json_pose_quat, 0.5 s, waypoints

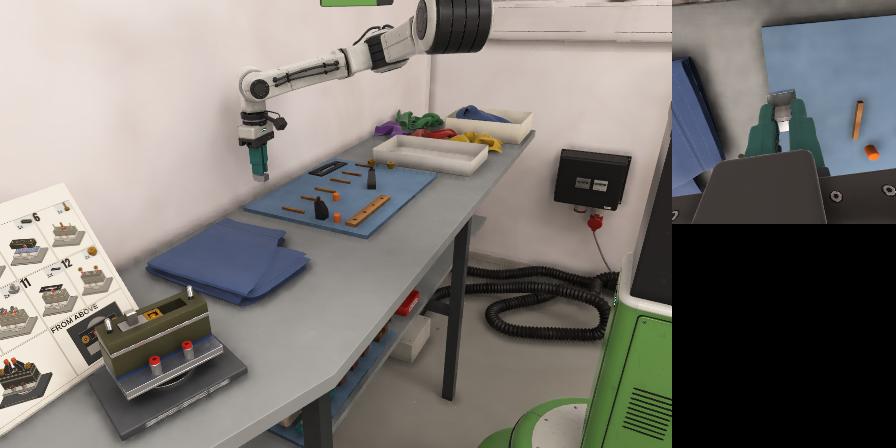R 861 -77 978, 0 0 -100, 10 -99 0, 14. Base. Camera 36 898 1397, 47 -77 -42, -86 -51 -3
{"arm": {"position": [0.861, -0.077, 0.978], "rotation": [0.002, 0.999, 0.052, -0.001], "gripper": 0.014}, "base": [0.000, 0.000, 0.000]}

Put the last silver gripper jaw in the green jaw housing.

{"arm": {"position": [0.777, 0.097, 1.020], "rotation": [0.001, 0.975, 0.221, -0.001], "gripper": 0.000}}
